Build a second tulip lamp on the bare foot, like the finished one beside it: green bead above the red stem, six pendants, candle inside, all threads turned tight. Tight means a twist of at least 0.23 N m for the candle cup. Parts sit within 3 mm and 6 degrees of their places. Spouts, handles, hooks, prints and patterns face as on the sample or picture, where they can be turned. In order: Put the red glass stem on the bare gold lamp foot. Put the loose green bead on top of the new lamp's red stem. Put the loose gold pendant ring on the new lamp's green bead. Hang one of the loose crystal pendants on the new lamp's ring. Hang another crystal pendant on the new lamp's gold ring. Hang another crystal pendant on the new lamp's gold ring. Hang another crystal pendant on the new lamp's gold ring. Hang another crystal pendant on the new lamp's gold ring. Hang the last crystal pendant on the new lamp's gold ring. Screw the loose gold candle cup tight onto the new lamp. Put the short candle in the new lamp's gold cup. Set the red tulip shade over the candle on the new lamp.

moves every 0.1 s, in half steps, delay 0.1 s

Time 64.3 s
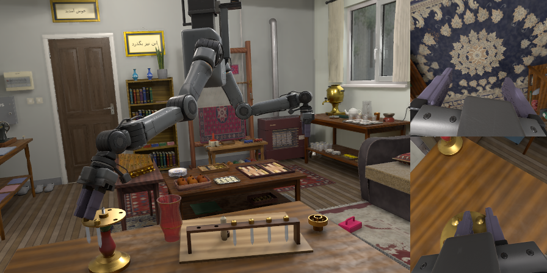C510 R417583451471580448412500548027e479525556 L643588717500600500487500401094e555548728

R504472501500498500500
R526456502500496500500
R554448506502492498500
R581460511504490499500
R599476514504488499500
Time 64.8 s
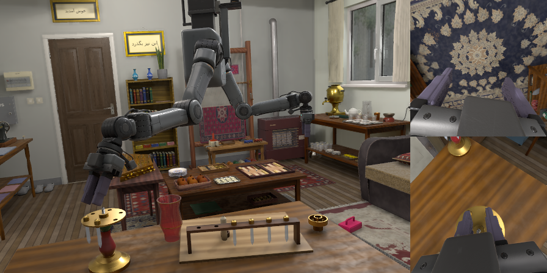C510 R425573452474581447410500544027e484529559 L643588717500600500487500401094e555548728

R609494515504488499500
R611504513504488499500
R609510513505488497500
R609514513505490497500
R609518515504490499500
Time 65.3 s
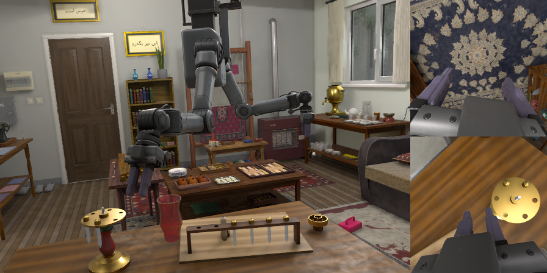C510 R455572457481583448406500534027e495540568 L643588717500600500487500401094e555548728

R607522515504488499503
R605524514504488499500
R605526512504488499500
R605530512504488499500e533512521
R603532514502488498500
